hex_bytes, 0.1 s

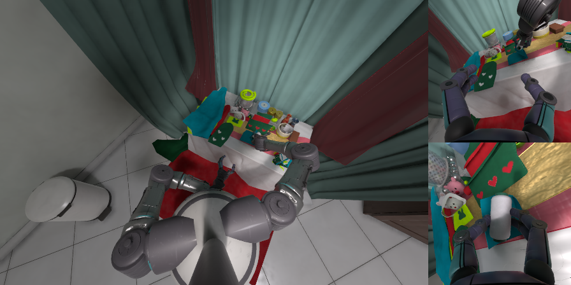R 259 752 450, 15 72 68, 59 49 -64, 22, tips 0 -15 96, 8 18 97, -8 17 97. L 70 656 245, 41 19 89, 76 47 -45, 57, tips 0 34 96, 8 -34 96, -8 -34 97. Camera 822, 0 88 47, 100 0 0

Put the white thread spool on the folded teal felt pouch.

7C17C183876880578BEA580080080080080080080080080080080080080080080052D800800800800800800800800800
